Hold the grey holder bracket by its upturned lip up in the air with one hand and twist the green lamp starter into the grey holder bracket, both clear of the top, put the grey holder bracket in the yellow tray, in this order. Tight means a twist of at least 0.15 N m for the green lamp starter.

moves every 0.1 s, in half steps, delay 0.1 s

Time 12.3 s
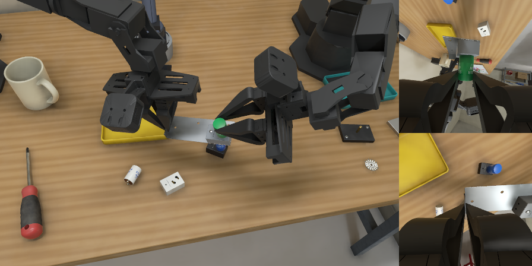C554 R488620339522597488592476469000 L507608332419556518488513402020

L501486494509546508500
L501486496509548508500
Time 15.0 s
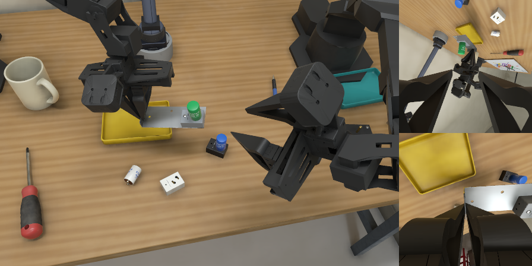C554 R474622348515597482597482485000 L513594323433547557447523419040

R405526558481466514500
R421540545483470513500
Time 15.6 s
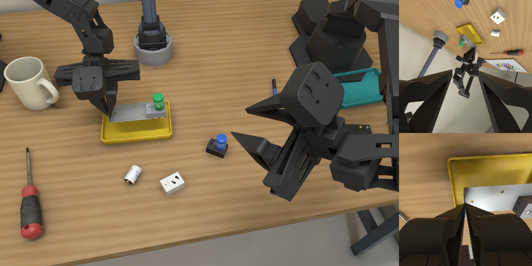C554 R456635358506597475599496509000 L513594323433547557447523419040

R500516500
hold
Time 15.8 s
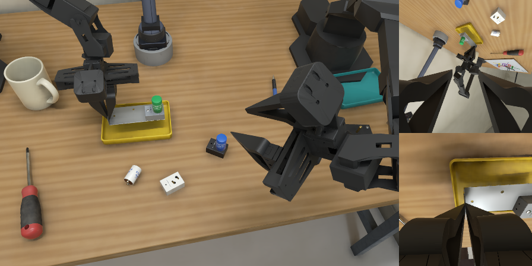C554 R455638359506596474599497511000 L513594323433547557447523419040

hold
hold
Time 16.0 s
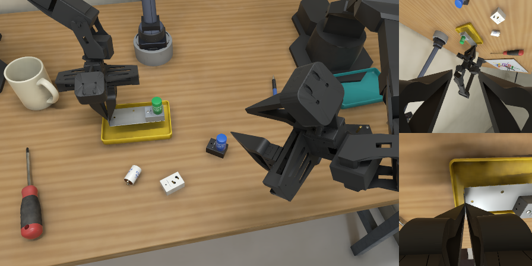C554 R455638359506596474599497511000 L513594323433547557447523419040

R502512500501502496500
R502526500501504494500
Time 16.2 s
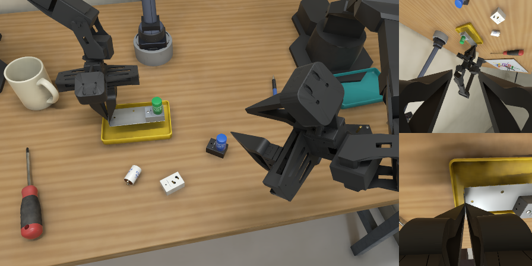C554 R455638359506596474599497511000 L513594323433547557447523419040

R504534503501506494500
R504530501
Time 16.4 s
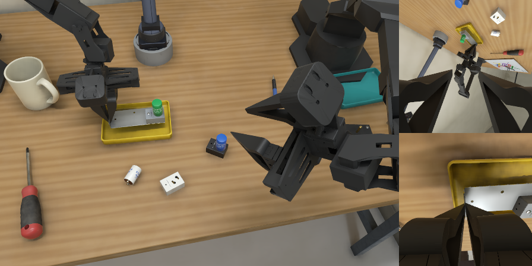C554 R455640359506596474599496510000 L513594323433547557447523419040

R502522500
R502516500
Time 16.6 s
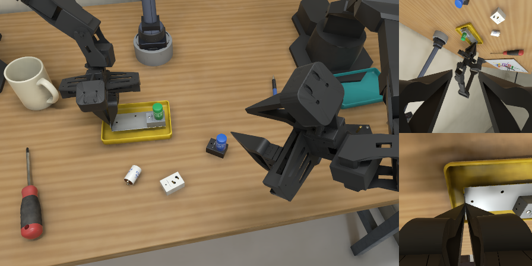C554 R455644359507596475600495508000 L513594323433547557447523419040

hold
R502500500498500498512
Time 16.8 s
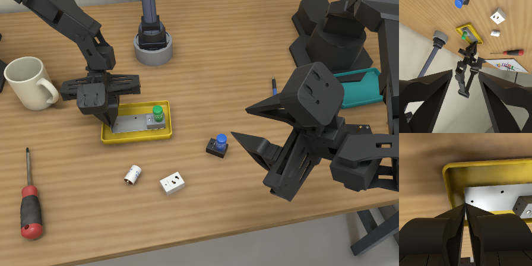C554 R455645359507596475600495508000 L513594323433547557447523419040

R504488499
R504478499499500496500
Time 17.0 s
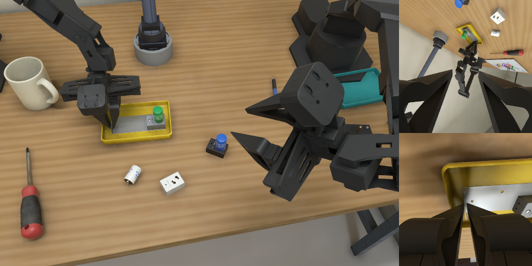C554 R455646359507596474600495508009 L513594323433547557447523419040

R504476499
hold
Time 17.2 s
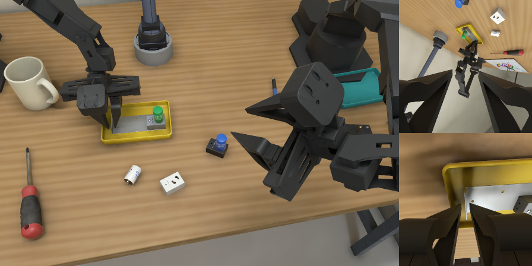C554 R455646359506596474600495508012 L513594323433547557447523419040

hold
hold
R513450498
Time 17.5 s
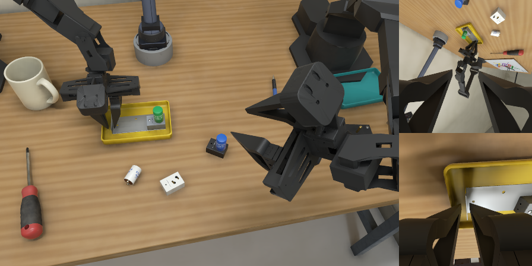C554 R455646359506597475600496508012 L513594323433547557447523419040

R515424499498498491500
R515392499
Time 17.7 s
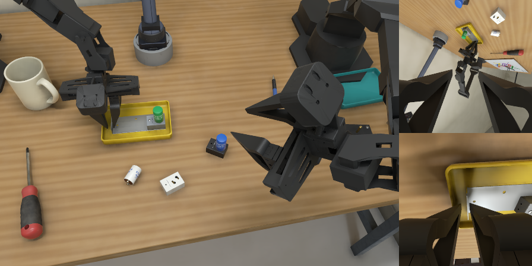C554 R454645359505597475600497508012 L513594323433547557447523419040

R510372502
R502368502498500489500
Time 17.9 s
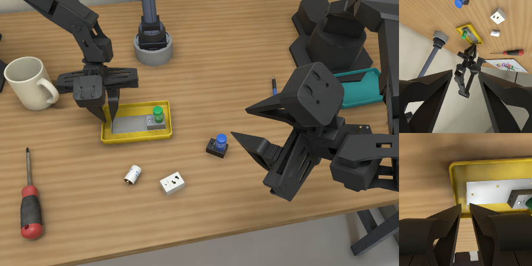C554 R454639359506596474600496508012 L513594323433547557447523419040

R491376504
R480400508500500492500
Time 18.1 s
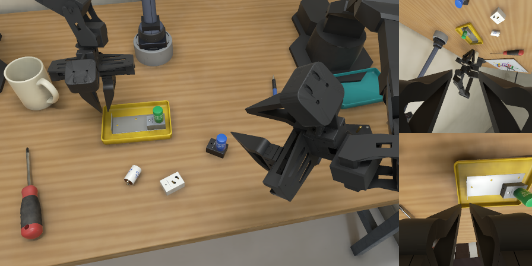C554 R454630360507596474600495508012 L513594323433547557447523419040

R471424511499500494500
R478448510
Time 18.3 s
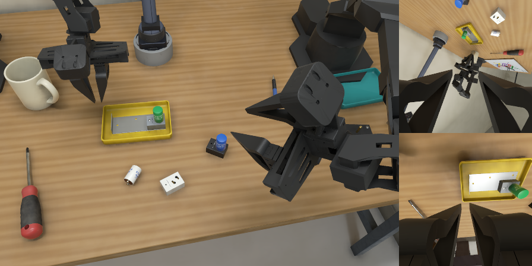C554 R452624360507596475600495508012 L513594323433547557447523419040

hold
hold
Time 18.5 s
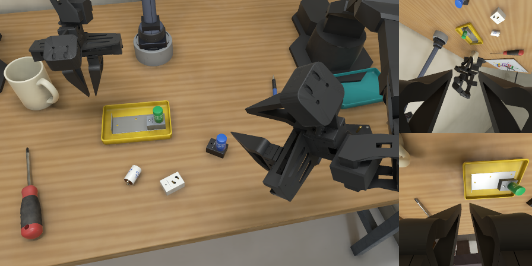C554 R450621361507596474600494508012 L513594323433547557447523419040

hold
hold
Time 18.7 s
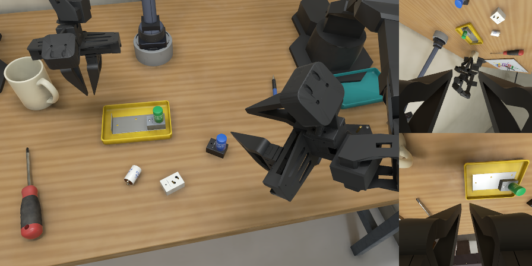C554 R449621361507596474600495508012 L513594323433547557447523419040

hold
hold
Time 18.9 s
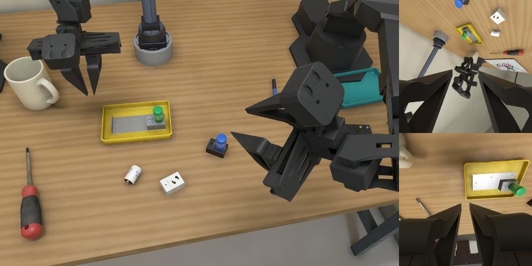C554 R449621361507596474600495508012 L513594323433547557447523419040

hold
hold
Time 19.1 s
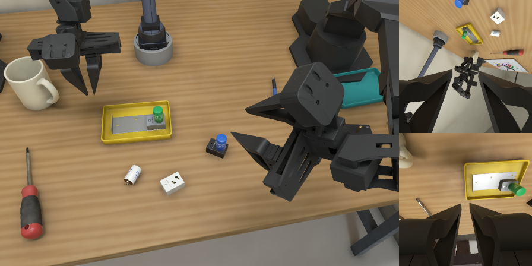C554 R449621361507596474600495508012 L513594323433547557447523419040

hold
hold
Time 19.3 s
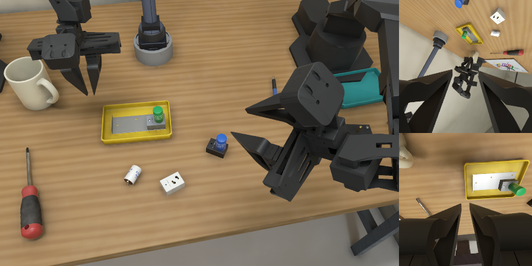C554 R449621361507596474600495508012 L513594323433547557447523419040

hold
hold
hold
hold
hold
hold
hold
hold
hold
hold
hold
hold
hold
hold
hold
hold
hold
hold
hold
hold
hold
hold
hold
hold
hold
hold
hold
hold
hold
hold
hold
hold
hold
hold
hold
hold
hold
hold
hold
hold
hold
hold
hold
hold
hold
hold
hold
hold
hold
hold
hold
hold
hold
hold
hold
hold
hold
hold
hold
hold
hold
hold
hold
hold
hold
hold
R502482500499500496500
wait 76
done
